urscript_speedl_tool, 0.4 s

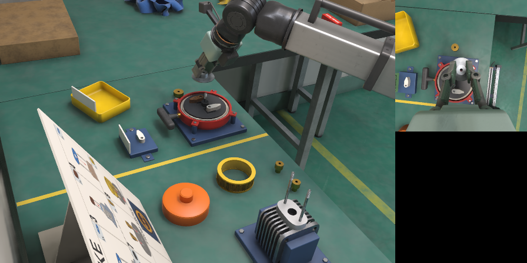R 46 529 921, -30 85 44, 83 0 56, 21. Base. Camera 643, 4 62 79, 100 -6 0

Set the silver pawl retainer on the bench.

speedl(in_tool([0.054, 0.067, 0.190, -0.05, 0.02, 0.07]), a=5)
rq_move(254)
set_base([0.000, 0.000, 0.000])
